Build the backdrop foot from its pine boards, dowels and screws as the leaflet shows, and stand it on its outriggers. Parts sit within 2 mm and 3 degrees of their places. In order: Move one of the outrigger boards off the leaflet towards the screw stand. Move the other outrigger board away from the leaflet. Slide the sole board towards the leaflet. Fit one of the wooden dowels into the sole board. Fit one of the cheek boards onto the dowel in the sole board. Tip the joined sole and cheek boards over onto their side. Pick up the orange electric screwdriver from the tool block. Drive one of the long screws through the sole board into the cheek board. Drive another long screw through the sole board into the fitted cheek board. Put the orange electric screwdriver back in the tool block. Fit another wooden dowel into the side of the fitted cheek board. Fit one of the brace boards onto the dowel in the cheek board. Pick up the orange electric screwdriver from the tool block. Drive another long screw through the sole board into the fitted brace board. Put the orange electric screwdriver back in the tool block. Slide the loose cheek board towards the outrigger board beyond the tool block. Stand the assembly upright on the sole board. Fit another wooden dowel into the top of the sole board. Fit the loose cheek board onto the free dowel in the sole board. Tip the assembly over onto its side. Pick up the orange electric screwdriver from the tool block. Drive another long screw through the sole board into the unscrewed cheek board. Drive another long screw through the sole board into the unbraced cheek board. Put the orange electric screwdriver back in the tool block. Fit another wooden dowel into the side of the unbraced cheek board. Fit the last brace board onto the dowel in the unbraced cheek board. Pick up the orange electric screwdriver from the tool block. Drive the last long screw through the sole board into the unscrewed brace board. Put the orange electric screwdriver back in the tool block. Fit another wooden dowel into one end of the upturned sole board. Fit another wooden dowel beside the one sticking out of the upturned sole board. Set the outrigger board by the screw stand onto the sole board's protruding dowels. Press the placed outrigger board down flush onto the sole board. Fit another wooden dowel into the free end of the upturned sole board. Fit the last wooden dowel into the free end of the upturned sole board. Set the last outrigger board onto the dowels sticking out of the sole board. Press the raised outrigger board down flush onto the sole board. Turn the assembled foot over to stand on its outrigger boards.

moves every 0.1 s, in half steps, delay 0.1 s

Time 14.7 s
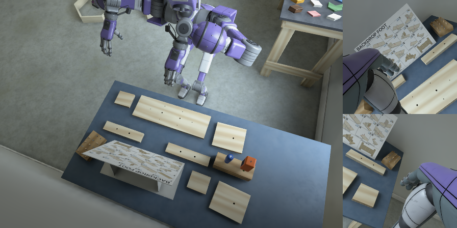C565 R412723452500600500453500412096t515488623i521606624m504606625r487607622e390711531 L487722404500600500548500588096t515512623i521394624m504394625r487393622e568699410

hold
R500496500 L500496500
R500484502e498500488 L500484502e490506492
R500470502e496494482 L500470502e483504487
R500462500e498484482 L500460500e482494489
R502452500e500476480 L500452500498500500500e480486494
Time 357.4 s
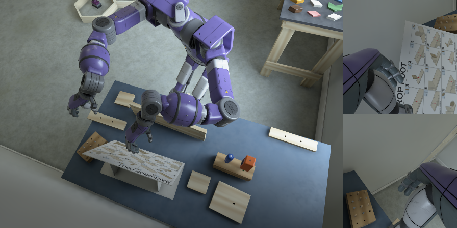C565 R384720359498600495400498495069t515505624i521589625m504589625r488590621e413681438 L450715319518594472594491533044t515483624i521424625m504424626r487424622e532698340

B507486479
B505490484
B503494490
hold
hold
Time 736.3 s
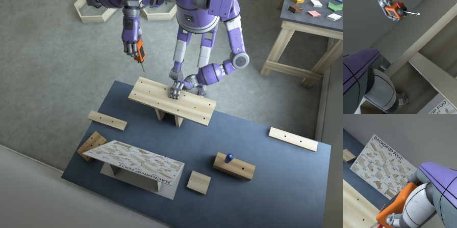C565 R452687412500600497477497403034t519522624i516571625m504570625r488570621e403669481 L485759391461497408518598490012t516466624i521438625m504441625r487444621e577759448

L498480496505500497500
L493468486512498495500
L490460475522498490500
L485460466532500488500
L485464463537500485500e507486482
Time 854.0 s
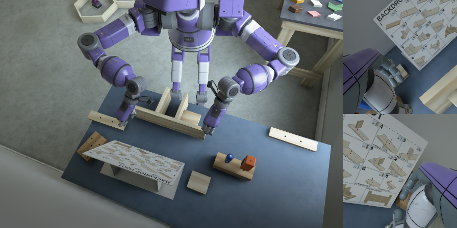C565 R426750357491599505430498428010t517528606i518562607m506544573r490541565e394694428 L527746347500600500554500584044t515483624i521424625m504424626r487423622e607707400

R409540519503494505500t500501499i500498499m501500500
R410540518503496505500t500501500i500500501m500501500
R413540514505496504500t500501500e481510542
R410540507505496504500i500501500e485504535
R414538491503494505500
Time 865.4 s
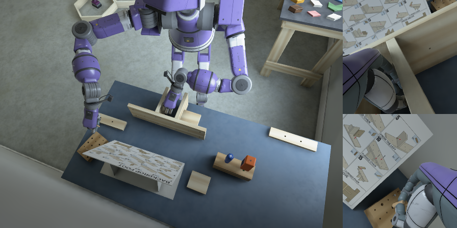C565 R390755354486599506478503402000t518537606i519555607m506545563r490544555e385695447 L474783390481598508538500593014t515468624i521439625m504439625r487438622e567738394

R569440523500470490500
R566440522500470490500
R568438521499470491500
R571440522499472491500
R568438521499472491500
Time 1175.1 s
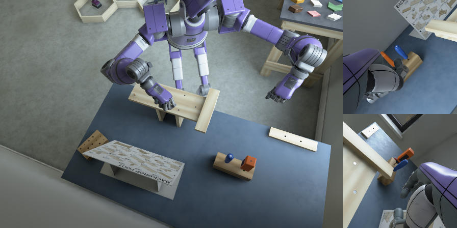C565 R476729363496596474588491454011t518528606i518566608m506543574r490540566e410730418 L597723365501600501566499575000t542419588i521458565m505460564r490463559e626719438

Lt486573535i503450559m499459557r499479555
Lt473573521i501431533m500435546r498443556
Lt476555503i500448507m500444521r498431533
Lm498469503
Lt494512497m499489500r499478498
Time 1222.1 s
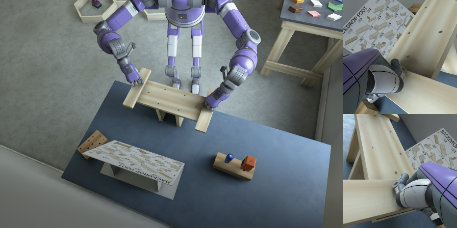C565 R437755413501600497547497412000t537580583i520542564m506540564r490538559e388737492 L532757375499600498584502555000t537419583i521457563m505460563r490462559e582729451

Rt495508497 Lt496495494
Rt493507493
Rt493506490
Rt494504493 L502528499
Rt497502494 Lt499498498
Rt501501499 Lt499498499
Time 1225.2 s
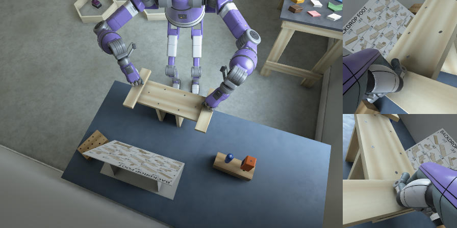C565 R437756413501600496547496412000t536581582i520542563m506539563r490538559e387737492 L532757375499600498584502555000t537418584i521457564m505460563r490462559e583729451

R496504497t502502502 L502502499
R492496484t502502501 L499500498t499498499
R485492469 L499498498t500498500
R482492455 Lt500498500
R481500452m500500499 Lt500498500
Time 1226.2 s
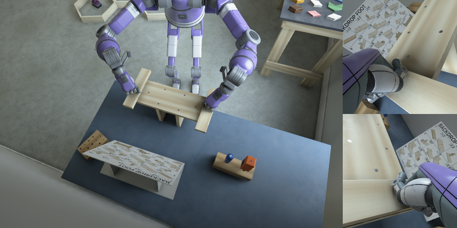C565 R432755401500600500547500412000t541582586i520543564m506539562r490538559e393736484 L532757375500600499584500555000t538419585i521457564m505460564r490462559e582729451

R498538501t497499499 L500524500t497499497
R498542501t498497501 L501526497
R498544501t499496502 L501528497t498500498
Rt499495502 Lt498500498
Rt499495501
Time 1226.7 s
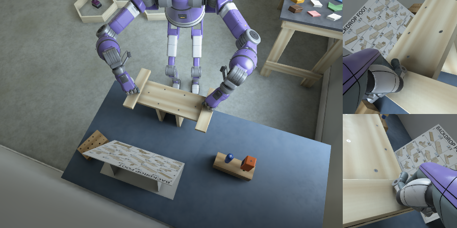C565 R432756400501600497547497412000t539581583i520543564m506539562r490538559e393737484 L532757375499600498584502555000t537419583i521457564m505460563r490462559e582729451

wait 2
R496536502 L502524499t500498501
R496528502t501505503 L502520499
R497516504t497507502 L502512499t500498501
R499504507t495509500 L502504499t497497498
R506496517t494508496e492490506 L501500497t496497495
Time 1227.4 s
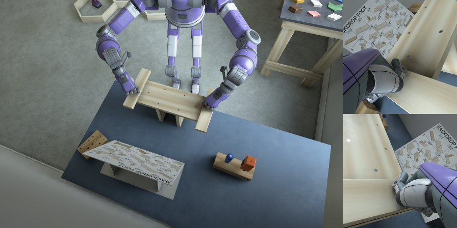C565 R431756400500600498547498412000t538582584i520543564m506539562r490538559e393737484 L532757375499600498584502555000t538419584i521457564m505460563r490462559e583729451

R513490531t494505496 L500498500t498498498
R518490547t500501499 L500496500t500498499
R521496557t502500499 L500498500
R523500560t502500499 Lt500498499
R525502559t501501499 Lt500498499
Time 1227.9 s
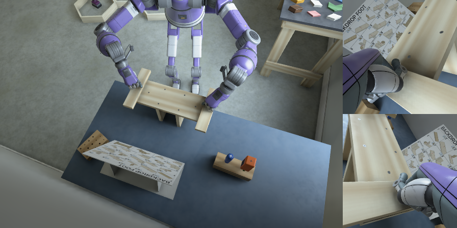C565 R435754410500600500547500412000t538583587i520544563m506539563r490538559e389736489 L532756375500600500584500555000t538419585i521457564m505460564r490462559e582728450

R525502559
R521502552t500501499
R517508539 L500504500
R511514523 L500508500
R505520511 L500512500
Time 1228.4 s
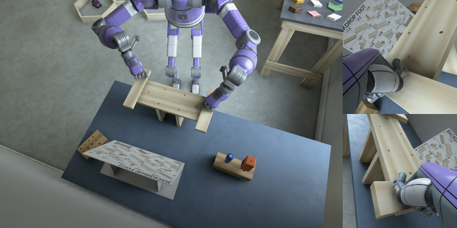C565 R442755425500600500547500412000t540582587i520544564m506539563r490538559e384736497 L532757375500600500584500555000t539419585i521457564m505460564r490462559e582729451

R502524504t497501497 L500514500
R501530502t497499499 L500520500t497498497
R498536501t498497501 L500524500t497499498
R498540501505498502500t499496501 L503528501t498500498
R499540503t499495501 Lt498500499
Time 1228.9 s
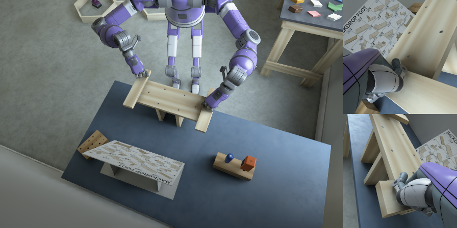C565 R442756425501600497547497412000t539581584i520543564m506539562r490538559e384737499 L532757375499600498584502555000t538418584i521457564m505460563r490462559e582729451

R499540503t499496501 L502528499t498501499
Lt498500499
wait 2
R497534504 L502524499
R497528504 L502518499
R498514501 L503510501
R496502497 L503502501t500498500
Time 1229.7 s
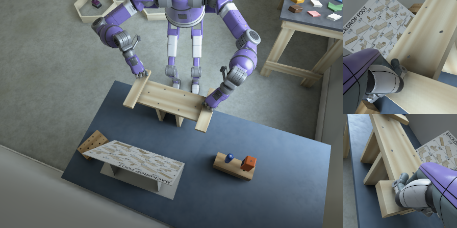C565 R442756425500600497547497412000t538579583i520542564m506539562r490538559e384737499 L532757375499600498584502555000t537419583i521457564m505460563r490462559e582729451

R492496484t498507499 L500500500
R487490469t499506500 L500498500
R482490455t501504500 Lt500498500
R478496446t502502501 L500498500
R475500441
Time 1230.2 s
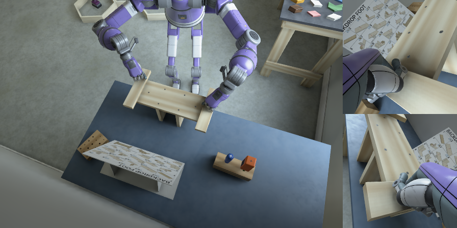C565 R439754419500600500547501412000t538582586i520543564m506539563r490538559e386737494 L532757375500600500584500555000t538419585i521457564m505460564r490462559e582729451

R475500439e518492469
R476502443t500502498
R480504450
R484508459 L500504500
R490512476 L500508500
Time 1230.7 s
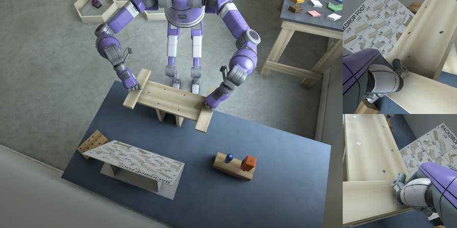C565 R433755404500600501548501412000t541582587i520543563m506539563r490538559e391735485 L532756375500600500584500555000t539419585i521457564m505460564r490462559e582728451

R495516489 L500512500
R498524496 L500514500t498498498
R499530498t496501497 L500520500t497498497
R500538500t497499499 L502524499
R498540501t498497500 L501526497t497499498
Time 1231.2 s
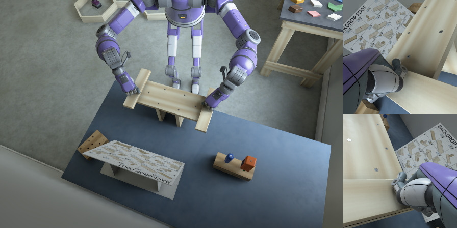C565 R431756400500600498548498412000t540582585i520543563m506539562r490538559e393736484 L532757375499600499584501555000t538419585i521457564m505460563r490462559e582729451

R498542501t498496501 L501528497
Rt499496501 Lt498500498
Rt499497500
L502528499
R497542504
Rt498505502
Rt497507501
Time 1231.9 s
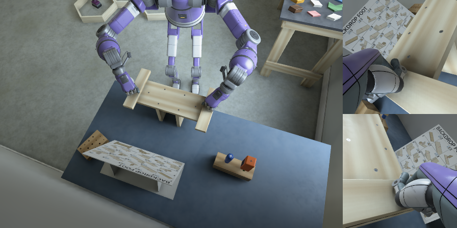C565 R432756400501600496547496412000t538580582i520542564m506538561r490538559e392737485 L532757375499600497584503555000t537419583i521457564m505460563r490462559e583729451

R497540504t495508499
R499536503t494507497 L502524499
R499530503t494505494 L502518499
R499516503t495502495 L502510499t500498501
R501504506 L502502499
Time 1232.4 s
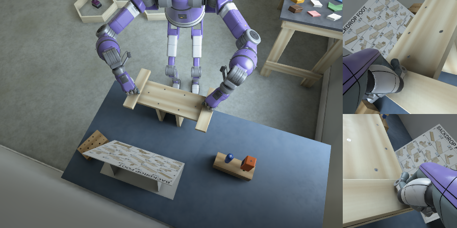C565 R431756400500600498547498412000t536584584i520545563m506539562r490538559e392737485 L532757375499600498584502555000t537419583i521457564m505460563r490462559e582729451

R506496517t503499502 L502500499t500498500
R513492531t503500502 L500498500
R518492547 L500496500t500498499
R522496558t501501500 L500498500
R523500560
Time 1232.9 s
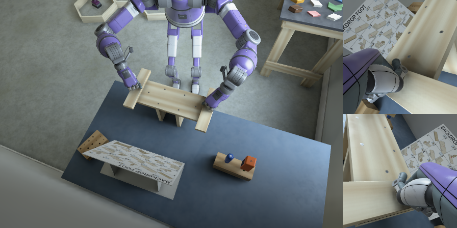C565 R435754410499600500547500412000t540582586i520544564m506539563r490538559e389736489 L532756375500600500584500555000t539419585i521457564m505460564r490462559e582728451

R525502559
R524502557t500501499
R522504554e481494529
R518508540 L500504500
R511512523 L500506500
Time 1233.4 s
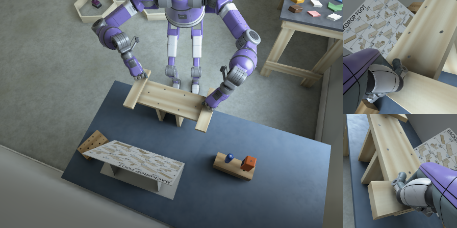C565 R441755424499600500547500412000t541582586i520543564m506539563r490538559e384736497 L532757375500600500584500555000t539419585i521457564m505460564r490462559e582728451

R505518511 L500512500
R502524504t496501497 L500516500
R499532503t497499499 L500520500t498498499
R499538503t498497500 L500524500t497498497
R499540503t498496501 L500528500t497499498
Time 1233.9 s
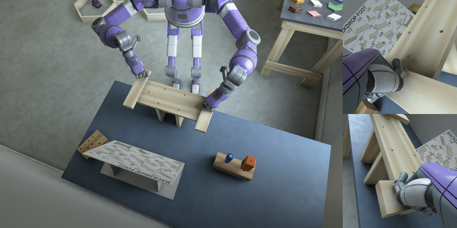C565 R442756425500600497547498412000t539582584i520543564m506539563r490538559e384737499 L532757375499600498584502555000t539418585i521457564m505460564r490462559e582729451

R499542503t499496501 Lt498500499
R499542503t498497500 Lt498501499
L502528499
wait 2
R497536504 L503524501
R497530504 L503520501
R499516503t501505502 L502512499
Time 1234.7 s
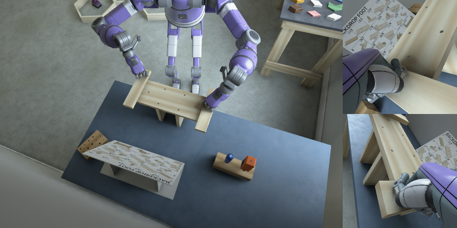C565 R442757425500600496547496412000t537579582i520542564m506539562r490538559e384737499 L532757375499600498584502555000t537419583i521457564m505460563r490462559e582729451

R497504499t497507501 L502504499t500498500
R492496484t500505501 L501500502
R487490469t501502501 L501498502
R482492455t502501500 L500498500t500498500
R477496444t501501499
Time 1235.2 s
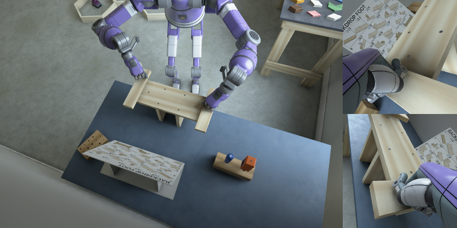C565 R440755421500600500547500412000t539582587i520544564m506539563r490538559e386736494 L532757375500600500584500555000t538419584i521457564m505460564r490462559e582729451

R475500439
R475500439
R476502443
R479504448
R485508461 L500502500
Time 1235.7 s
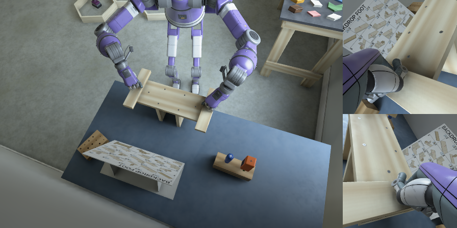C565 R433755405500600501548501412000t540582587i520543564m506539563r490538559e392736485 L532757375500600500584500555000t539419585i521457564m505460564r490462559e582728451

R490514476 L500506500
R495518489 L500510500
R496524497t498502498 L502514499
R497532499t496500498 L501520497t497498497
R497538499t497499499 L501524497
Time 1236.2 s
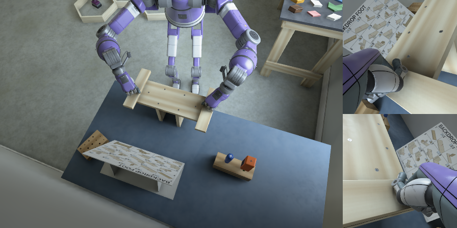C565 R432756400500600499548499412000t540582586i520543564m506539562r490538559e393737484 L532757375500600499584501555000t539419585i521457564m505460564r490462559e582729451

R497542499t498497500 L501528497
R498544501t498496501 Lt497500498
Rt499496501 L501528497
Rt498497499
L502528499
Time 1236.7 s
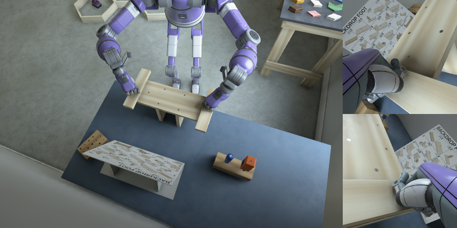C565 R432757400501600496547496412000t537580581i520542564m506538561r490538559e393738485 L532757375499600497584503555000t537419583i520457564m505460563r490462559e582729451

R496542502
Rt499505503
Rt497508502
Rt496509501
R496536502t494508499 L501524497
R496530502t494506496 L501520497
R498518501t494503494 L501510497
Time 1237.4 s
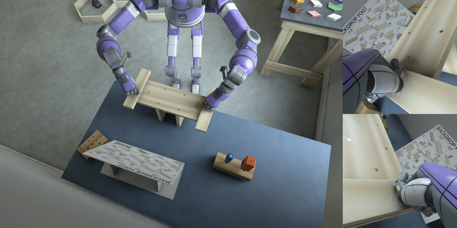C565 R432757400501600497548497412000t537585585i520545563m506539562r490538559e393737485 L532757375499600498584502555000t537419583i520457564m505460563r490462559e582730451

R500504504 L502502499t501498501
R504498518 L502500499
R511492532t503499501e486492516 L502498499
R518492547e479492526 L500496500
R523496556t503500501
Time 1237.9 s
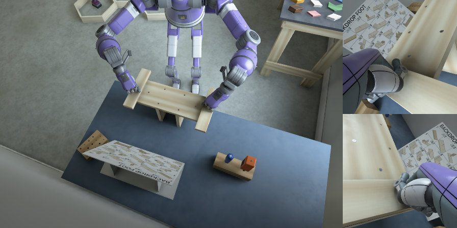C565 R433756404500600500547500412000t537583585i520544563m506539563r490538559e391736486 L532757375500600500584500555000t539419585i521457564m505460563r490462559e582729451

R525500559t501501500
R525500559 L500502500
R524502557
R522504554
R516508537 L500504500
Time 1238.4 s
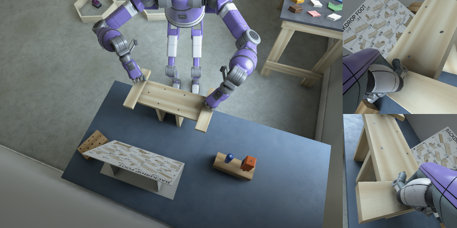C565 R439755420499600500547500412000t540582587i520544564m506539563r490538559e386736495 L532756375500600500584500555000t539419585i521457564m505460564r490462559e582728451

R510514524 L500508500
R503518512 L500512500
R502524504t496500498 L500514500
R501532502t497498500 L500520500
R501538502t498496501 L500524500t497498497
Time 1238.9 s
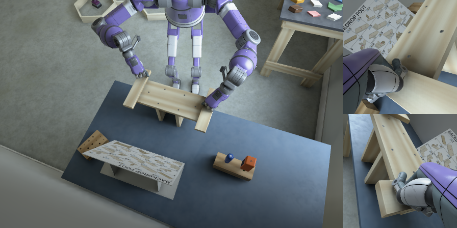C565 R442756425500600498547498412000t539582585i520543564m506539563r490538559e384737499 L532757375500600499584501555000t539419585i521457564m505460564r490462559e582729451

R499542503t499495502 L500528500
R499544503t499496501 Lt497499497
Rt499497500 L503528501
Lt497499497
Lt499499499
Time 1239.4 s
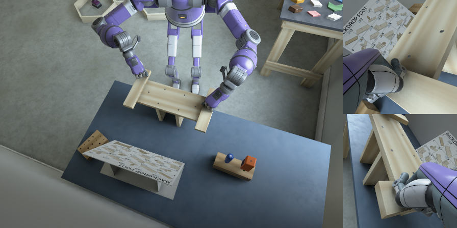C565 R442757425501600496547496412000t537579582i520542564m506538562r490538559e384737499 L532757375499600497584503555000t537419583i520457564m505460563r490462559e582729451

Rt500504502 Lt500498500
Rt497506501
Rt495508498
Rt494507496 Lt497498497
R500538504t493506493 L502524499
R499530503t494504493 L502520499t497499497
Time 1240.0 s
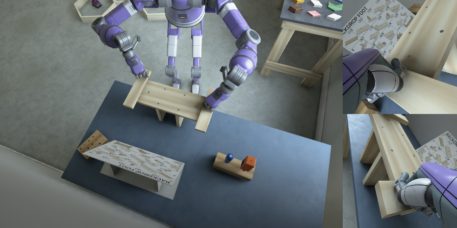C565 R442757425501600496547496412000t537584584i520544563m506539562r490538559e384737500 L532757375499600497584503555000t537418583i520457564m505460564r490462559e582729451

R499518503t496501495 L500512500t498499499
R497504499t501500499 L501504502t500499500
R493496486t503500501 L501500502
R487492469 L501498502t500498500
R482492453t502501501 L500498500
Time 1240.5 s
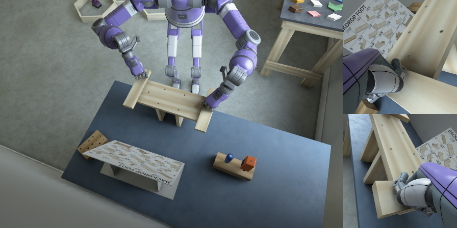C565 R440756422500600500547500412000t539582585i520543564m506539563r490538559e385737496 L532757375500600500584500555000t538419584i520457564m505460564r490462559e582729451

R477496444
R475500441
R475500441 L500500500
R476502443
R479502448
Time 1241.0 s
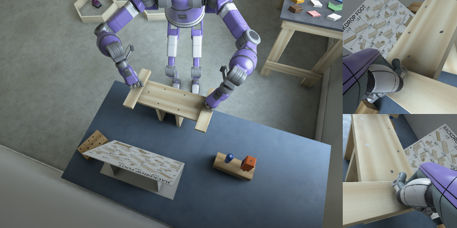C565 R434755408500600501548501412000t541582586i520543564m506539563r490538559e389737489 L532756375500600500584500555000t538419585i520457564m505460564r490462559e582728451

R485508461 L500504500
R489514474 L500506500
R495518489 L500510500
R496524497 L500516500
R497532499t496501497 L502520499
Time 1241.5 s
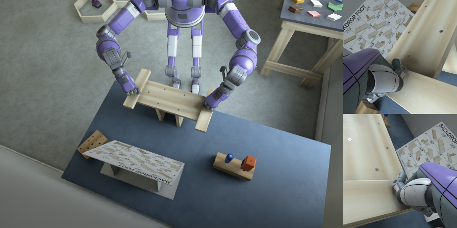C565 R431757400500600499548499412000t541582586i520543564m506539562r490538559e393737484 L532757375500600499584501555000t538418585i520457564m505460563r490462559e582729451

R497538499t496499498 L501524497t497498497
R498542501t497498500 L501528497t497499497
R498544501t498497500 Lt498500498
Lt498500499
Rt499497500 L501528497t498499499
Lt497498498
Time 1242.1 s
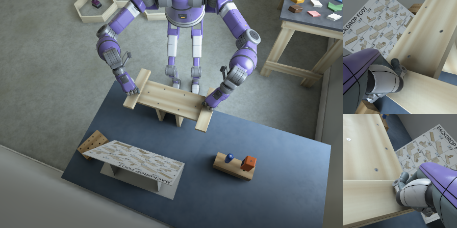C565 R432757400501600496547496412000t537580581i520542564m506538561r490538559e393738485 L532757375499600497584503555000t537419583i520457564m505460563r490462559e582729451

Lt497498496
hold
Rt499504503
Rt497506502 Lt499498500
R496536502t496507501 L502524499t500498501
R496530502t495506498 L502520499t501498501
R497518504t494504496 L501510497
R499504507t495502495e496490500 L501502497t497498498
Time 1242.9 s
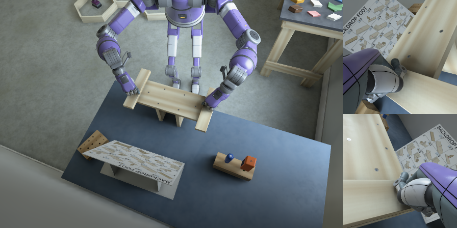C565 R432757400501600497548497412000t537584585i520544563m506539562r490538559e393737484 L532757375499600498584502555000t538418584i520457564m505460563r490462559e582729451

R504498518 L502500499t498499499
R511492532t503500501 L500498500t499499499
R518492547 L500496500
R523496556 L500498500
R525500559t501501500
